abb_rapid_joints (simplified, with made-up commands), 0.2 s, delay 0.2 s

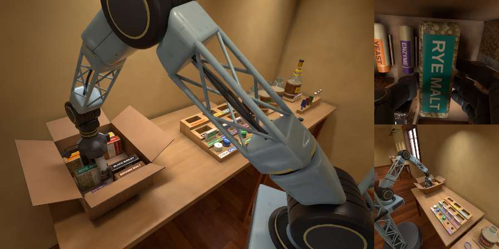R joints -4 44 -13 96 13 42 9, 761 -57 60, -1 0 -100, 91 -41 -1, 36, tips 0 -33 176, 30 38 178, 0 27 179, -30 38 178. Torso joints 503. Base. Camera 231 338 667, 32 -78 -54, -91 -40 5
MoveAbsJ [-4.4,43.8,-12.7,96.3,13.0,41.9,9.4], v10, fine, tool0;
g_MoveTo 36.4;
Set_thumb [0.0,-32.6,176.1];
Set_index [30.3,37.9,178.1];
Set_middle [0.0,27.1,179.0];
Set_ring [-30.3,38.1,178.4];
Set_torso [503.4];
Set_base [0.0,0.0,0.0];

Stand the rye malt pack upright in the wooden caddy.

MoveAbsJ [-4.4,43.1,-12.8,96.4,12.8,42.5,9.4], v20, fine, tool0;
g_MoveTo 20.2;
Set_thumb [0.0,-21.2,173.6];
Set_index [30.3,38.2,178.0];
Set_middle [0.0,13.2,175.2];
Set_ring [-30.3,38.4,178.4];
